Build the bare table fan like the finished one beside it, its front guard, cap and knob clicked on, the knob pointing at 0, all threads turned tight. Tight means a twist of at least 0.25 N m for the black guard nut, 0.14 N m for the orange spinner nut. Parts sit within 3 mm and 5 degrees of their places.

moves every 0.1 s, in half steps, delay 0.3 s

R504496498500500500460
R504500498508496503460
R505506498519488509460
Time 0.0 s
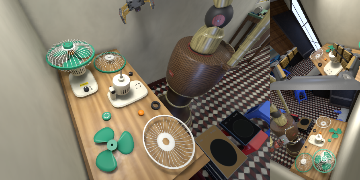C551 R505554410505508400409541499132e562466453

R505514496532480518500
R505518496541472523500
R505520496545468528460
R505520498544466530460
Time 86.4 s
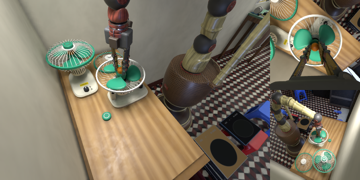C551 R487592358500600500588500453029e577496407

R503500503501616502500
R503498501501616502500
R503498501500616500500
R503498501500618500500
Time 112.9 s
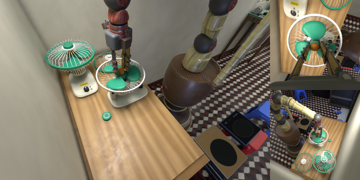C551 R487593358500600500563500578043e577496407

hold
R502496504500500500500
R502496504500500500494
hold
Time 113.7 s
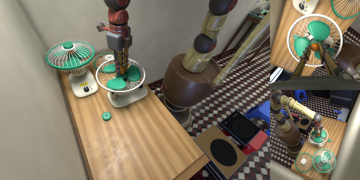C551 R487593358500600500545500589029e577496407

R502496504501610502500
R502496504501610502500
R502496504500610500500
R502496504500610500500
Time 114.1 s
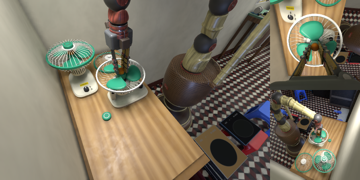C551 R487593357500600500586500551029e577496407

R503496503501610502500
R503496503501610502500
R503496503501610502500
R503496503501610502500
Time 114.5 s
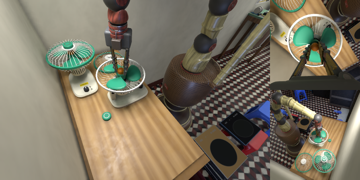C551 R487593358500600500597500477029e577496407

R503496503501610502500
R503498503501610502500
R503498503503610501500
R503498503503610501500
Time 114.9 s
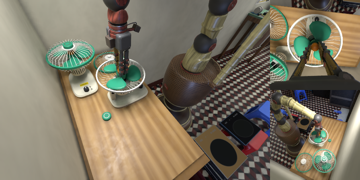C551 R487593358500600499554499416029e577496407

R503498503503610501500
R503498503503610501500
R503498501503610501500
R503498501503610501500
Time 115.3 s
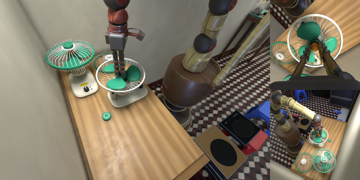C551 R487593358500600499480499402029e577496407

R503498501502610499500
R503498501502610499500
R503498501502610499500
R503498501500610500500
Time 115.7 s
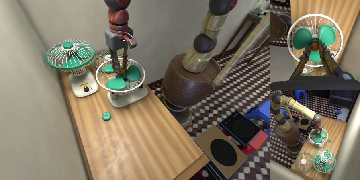C551 R487593358499600499417499444029e577496407

R503498501500604500500
R501498502500568500500
R502498504501532497500
hold
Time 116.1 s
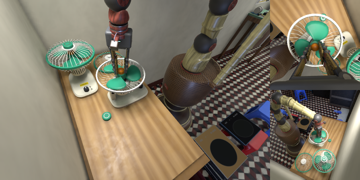C551 R487593357499600500401499516030e577496407

hold
R502498504498502501514
hold
hold
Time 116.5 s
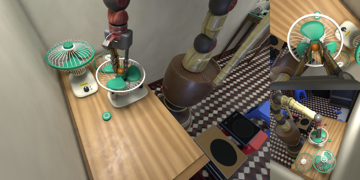C551 R487593357500600501407500536029e576497407

hold
hold
hold
hold
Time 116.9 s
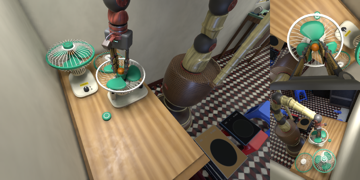C551 R487594358500600500407500537039e577497407

hold
R501466502501496502500
R501438506501492502500
R495422522502472504500
R488436547502452505500
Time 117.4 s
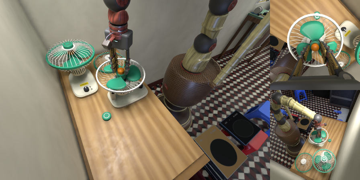C551 R487594358500600500407500537044e577496407

R477466576504442509500
R472496598506442508500
R467520607508448507500
R466530605508452507497
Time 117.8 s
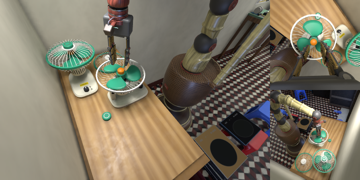C551 R486581362497600501402497519044e580494410

R468538600508446507497
R472540594510438508500
R475544595515432509500
R473548596516432510500
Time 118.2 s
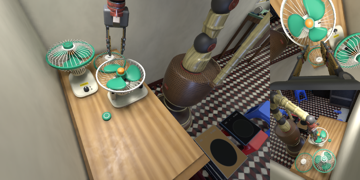C551 R479584382491600503402491482044e582493416

R471554596515436509500
R471556596517440508500
R471558596516446506500
R474560593514452507500
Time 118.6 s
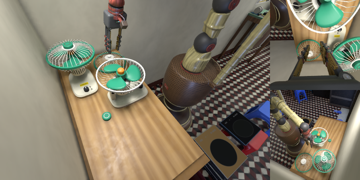C551 R473593401483598505421489440041e583493421

R474560593513460505500
R477560589513466505500
R478552578511474504500
R483542560508480503500
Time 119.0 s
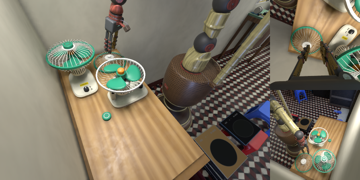C551 R467605420476597507450494414041e579495425

R490522535503488503500
hold
hold
hold
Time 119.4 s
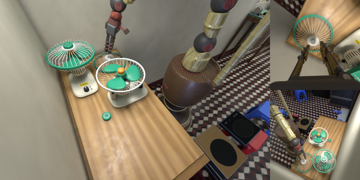C551 R463617436473596509468499405041e573498429

hold
hold
R501498497
R503498497
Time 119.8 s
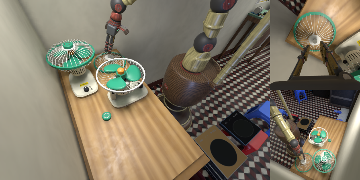C551 R462618438472596508470500405041e573498430

hold
hold
hold
R503518501502500499500e488518499
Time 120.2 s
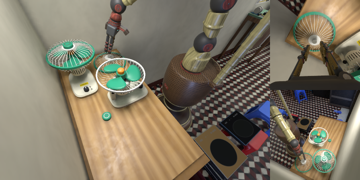C551 R462618437472596509470500405041e573499430

R502538504
R500550504
R494538505
R493530503
R495522502
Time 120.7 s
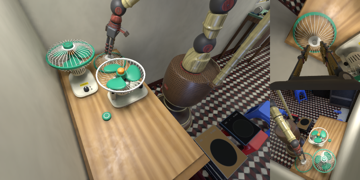C551 R462622437472596509470501405041e571501430

R498510501
hold
hold
hold
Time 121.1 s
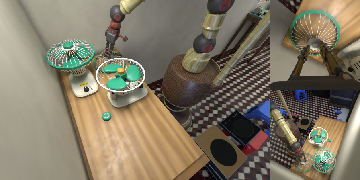C551 R460629438472596509470501405041e567504430

R503498501500500500479
hold
hold
R502496499
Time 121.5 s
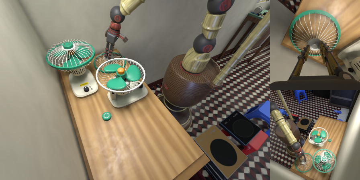C551 R460630438472596509470501405041e567504430

hold
hold
hold
R502498499500500500492
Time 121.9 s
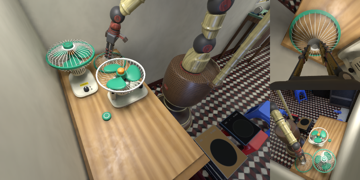C551 R460630438472596509470501405033e566504430

hold
hold
R503498501500500500504
hold
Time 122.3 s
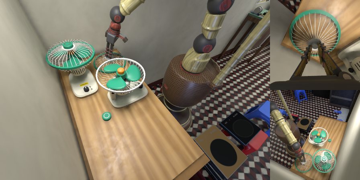C551 R460630438472596509470501405024e566504430

R503498501498500501500
hold
hold
hold
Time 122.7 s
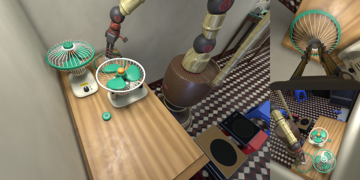C551 R460630438472596510470501405023e566504430

hold
R502468499
R504436498
R515402493498496501500
R530398489497494499500
R524430489
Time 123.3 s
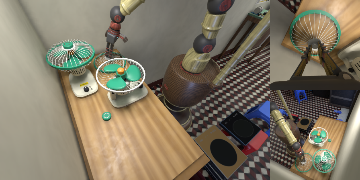C551 R461629438473596510469501405021e567503430

hold
R500500500
hold
R503496501500498500500
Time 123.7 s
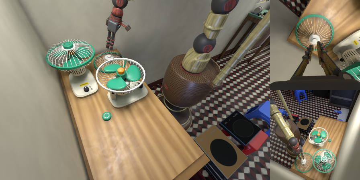C551 R464611437471596508472499404018e578497430

hold
hold
hold
R495520502499502492522
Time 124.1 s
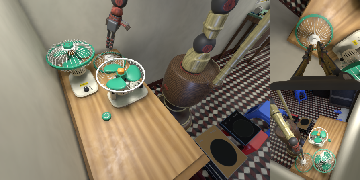C551 R464611436472596507473500404018e577497430

R490542507496504486500
R484558509494504483500
R484556509494504483500
R490552507
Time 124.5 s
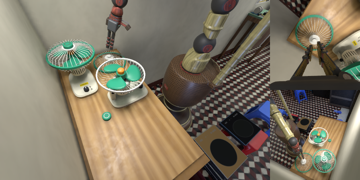C551 R464612437474596507473500404018e576498430

R493546503500502496500
R498534501
R500526500
R500514500
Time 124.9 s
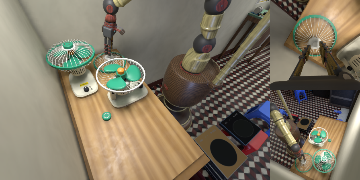C551 R460625438485599504470500405040e563504431

hold
hold
R502496499498500501480
hold
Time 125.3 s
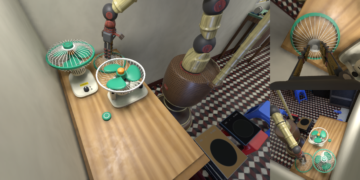C551 R460631439486599505470500405040e559507431

R503496501
hold
hold
hold
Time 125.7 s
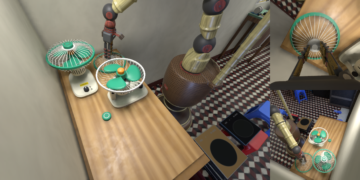C551 R460631439485599504470500405039e559507432

hold
R502496499501500502492
hold
hold
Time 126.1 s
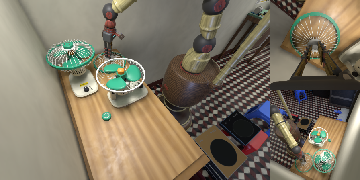C551 R460631439485599504470500405024e559507432

hold
hold
hold
hold
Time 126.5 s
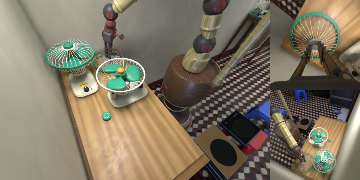C551 R460631439485599505470500405024e560507432

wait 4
R503466501
R506432499
R516400493500496500500
R533394485499492498500
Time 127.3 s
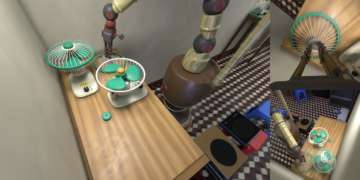C551 R460631439485599505470500405024e560507432

R543390478499490498500
R548392476499490498500
R550394469499488498500
R550396464499486498500
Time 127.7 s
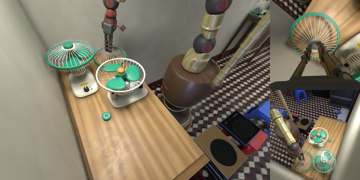C551 R462615437485599504472499404024e568501431

R548396456499484498500
R544400447497480499500
R538408434497476499500
R533418422497470497500
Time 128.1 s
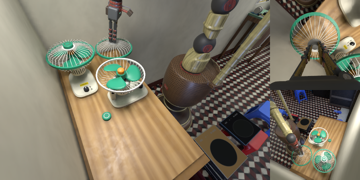C551 R472594432485599502480499402024e583494429

R528434406499468498500
R525452394499466498500
R524468388500466500500
R523476386498466501500
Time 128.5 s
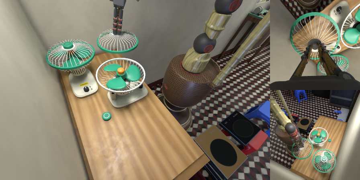C551 R480575419485599499497498400024e594490427

R523484385498468501500
R523490385498470501500
R521494385498472501500
R520496388500472500500
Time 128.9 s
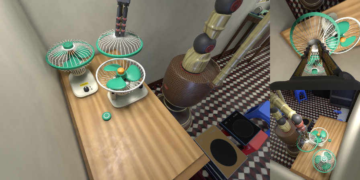C551 R485568397486599496520499402024e596489424

R517498400500476500500
R515500421498480501500
R509504457
R505504487498496501500
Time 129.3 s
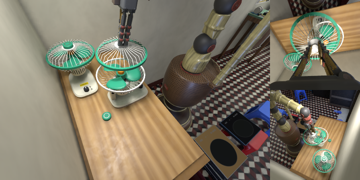C551 R489567373486599494539500408024e594490419

R501506502
R502504504
R501502502
hold
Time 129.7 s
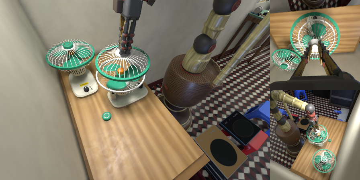C551 R491568362486599493547500412024e593490417

hold
hold
hold
hold
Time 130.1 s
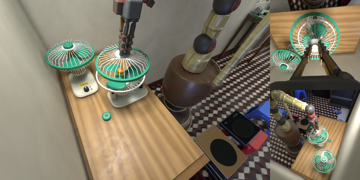C551 R490569362486599493547500412024e593490416

R502498505
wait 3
R491504489
R482514475499498498500
R483534477
